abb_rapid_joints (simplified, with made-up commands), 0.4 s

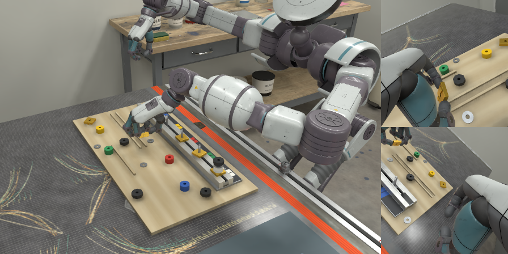R joints 134 85 -74 119 91 -74 17, 636 -409 180, 1 -1 -100, 94 33 0, 10, tips 24 37 133, 26 79 135, 9 55 92. L joints 127 34 -85 105 60 -67 73, 811 -42 64, 1 -25 -97, -99 12 -4, 15, tips 24 -33 133, 26 -82 135, 9 -56 79. Torso joints 268. Base. Camera 1296 1041 806, -45 -73 -52, -85 52 1
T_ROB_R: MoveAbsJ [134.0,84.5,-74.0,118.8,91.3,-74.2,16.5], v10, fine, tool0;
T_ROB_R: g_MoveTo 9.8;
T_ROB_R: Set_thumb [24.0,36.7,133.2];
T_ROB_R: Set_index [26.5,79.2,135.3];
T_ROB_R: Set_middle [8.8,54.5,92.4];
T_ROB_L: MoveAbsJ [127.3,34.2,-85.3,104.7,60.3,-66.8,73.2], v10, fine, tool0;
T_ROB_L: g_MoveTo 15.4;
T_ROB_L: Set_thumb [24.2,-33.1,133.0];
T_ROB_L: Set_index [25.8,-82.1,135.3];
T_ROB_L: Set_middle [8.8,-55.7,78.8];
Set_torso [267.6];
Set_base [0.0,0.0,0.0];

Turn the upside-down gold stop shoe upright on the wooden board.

T_ROB_R: MoveAbsJ [134.0,84.5,-74.0,118.8,91.3,-74.3,16.5], v10, fine, tool0;
T_ROB_R: g_MoveTo 9.3;
T_ROB_R: Set_thumb [24.0,36.2,133.0];
T_ROB_R: Set_index [26.4,79.3,135.3];
T_ROB_R: Set_middle [8.8,54.6,92.5];
T_ROB_L: MoveAbsJ [119.7,42.6,-79.7,105.6,67.2,-50.5,70.7], v100, fine, tool0;
T_ROB_L: g_MoveTo 0.0;
T_ROB_L: Set_thumb [24.4,-37.6,130.9];
T_ROB_L: Set_index [27.0,-74.7,132.7];
T_ROB_L: Set_middle [8.8,-55.7,78.7];
